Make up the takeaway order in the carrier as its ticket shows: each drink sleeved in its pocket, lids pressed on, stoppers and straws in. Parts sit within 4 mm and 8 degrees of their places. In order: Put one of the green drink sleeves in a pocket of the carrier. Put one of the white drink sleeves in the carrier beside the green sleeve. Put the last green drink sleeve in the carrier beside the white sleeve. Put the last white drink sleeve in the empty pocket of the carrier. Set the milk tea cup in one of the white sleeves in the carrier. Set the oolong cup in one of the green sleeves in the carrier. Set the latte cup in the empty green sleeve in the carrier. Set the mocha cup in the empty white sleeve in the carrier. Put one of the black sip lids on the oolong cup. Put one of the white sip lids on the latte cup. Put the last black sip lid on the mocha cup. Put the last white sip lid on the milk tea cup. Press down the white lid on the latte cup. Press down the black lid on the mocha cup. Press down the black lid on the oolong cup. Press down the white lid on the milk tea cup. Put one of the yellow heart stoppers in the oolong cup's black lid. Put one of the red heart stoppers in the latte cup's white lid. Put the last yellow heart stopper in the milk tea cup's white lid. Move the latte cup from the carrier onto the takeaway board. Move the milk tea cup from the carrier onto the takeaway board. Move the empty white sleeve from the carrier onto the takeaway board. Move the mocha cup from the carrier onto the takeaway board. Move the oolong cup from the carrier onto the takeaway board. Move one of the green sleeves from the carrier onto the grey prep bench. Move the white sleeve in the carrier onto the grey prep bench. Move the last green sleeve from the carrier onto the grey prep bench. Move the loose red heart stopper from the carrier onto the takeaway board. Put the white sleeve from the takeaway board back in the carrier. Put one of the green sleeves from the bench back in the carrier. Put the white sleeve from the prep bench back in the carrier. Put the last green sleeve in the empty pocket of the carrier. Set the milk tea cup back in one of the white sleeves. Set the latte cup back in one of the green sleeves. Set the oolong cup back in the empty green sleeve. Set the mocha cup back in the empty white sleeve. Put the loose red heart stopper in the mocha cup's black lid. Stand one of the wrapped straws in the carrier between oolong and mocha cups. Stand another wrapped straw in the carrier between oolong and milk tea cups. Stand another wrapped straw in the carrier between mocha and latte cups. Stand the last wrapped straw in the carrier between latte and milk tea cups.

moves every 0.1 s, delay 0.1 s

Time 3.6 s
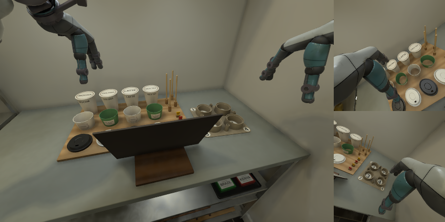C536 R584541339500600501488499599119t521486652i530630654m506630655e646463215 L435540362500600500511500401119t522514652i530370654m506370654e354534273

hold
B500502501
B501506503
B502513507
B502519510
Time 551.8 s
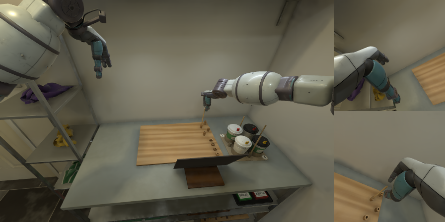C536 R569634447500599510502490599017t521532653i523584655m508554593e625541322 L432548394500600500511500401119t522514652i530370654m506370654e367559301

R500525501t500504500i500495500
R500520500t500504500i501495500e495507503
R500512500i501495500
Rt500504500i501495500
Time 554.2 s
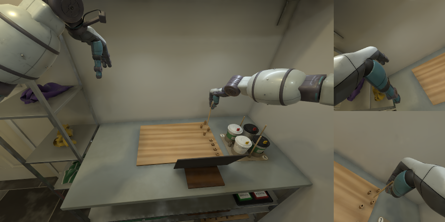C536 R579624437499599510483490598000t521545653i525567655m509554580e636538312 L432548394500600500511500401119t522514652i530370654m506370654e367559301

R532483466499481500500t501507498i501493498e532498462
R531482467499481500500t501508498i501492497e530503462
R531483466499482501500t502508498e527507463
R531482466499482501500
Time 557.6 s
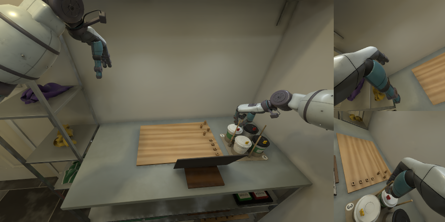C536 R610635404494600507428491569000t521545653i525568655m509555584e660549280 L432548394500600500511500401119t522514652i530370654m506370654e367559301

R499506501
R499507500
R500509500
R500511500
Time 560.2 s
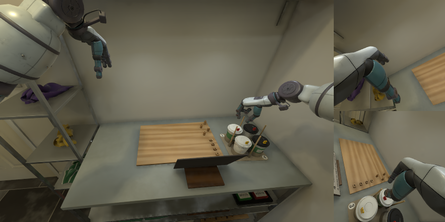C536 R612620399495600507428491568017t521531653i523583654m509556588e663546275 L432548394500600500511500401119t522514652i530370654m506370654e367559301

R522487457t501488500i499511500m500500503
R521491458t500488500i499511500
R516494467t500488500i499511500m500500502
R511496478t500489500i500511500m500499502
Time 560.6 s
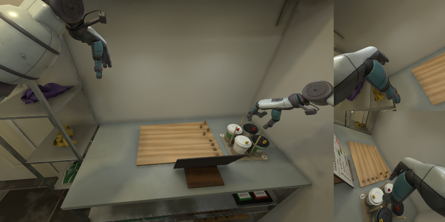C536 R621614382495600507428491569039t521517653i521597655m508555591e669547256 L431548394500600500511500401119t522514652i530370654m506370654e367559301

R505498490t500489500i500511500
Rt500489500i500511500
Rt500489500i500511500
Rt500489500i500511500
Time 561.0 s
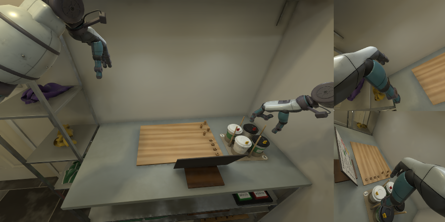C536 R623613377495600506428492568060t521503653i521612655m509554593e671548249 L432549394500600500511500401119t522514652i530370654m506370654e367559301

Rt500489500i500508501
Rt500489499i500510499
Ri501509498
hold
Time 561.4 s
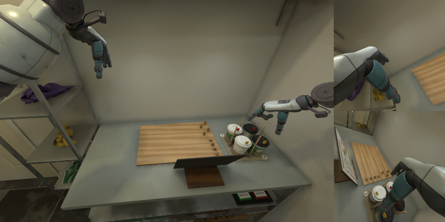C536 R623613377495600506428492568081t521488652i521625654m509554593e671548250 L432548394500600500511500401119t522514652i530370654m506370654e367559301

hold
hold
hold
hold
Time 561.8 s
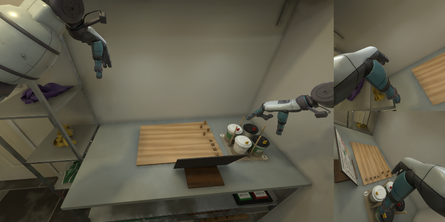C536 R623613377495600506428492568085t521487652i522630653m509554593e671548249 L432548394500600500511500401119t522514652i530370654m506370654e367559301

hold
hold
hold
hold
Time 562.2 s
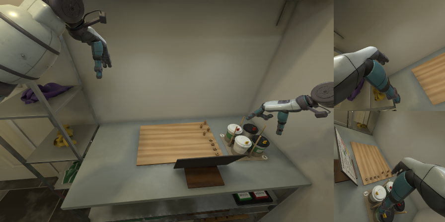C536 R623613377495600506428492568085t521487652i522630653m509554593e671548250 L432548394500600500511500401119t522514652i530370654m506370654e367559301

hold
hold
hold
hold
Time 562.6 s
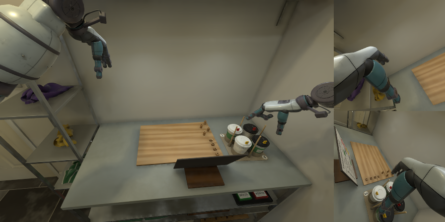C536 R623613377495600506428492568085t521487652i522630653m509554593e671548249 L432548394500600500511500401119t522514652i530370654m506370654e367559301

done
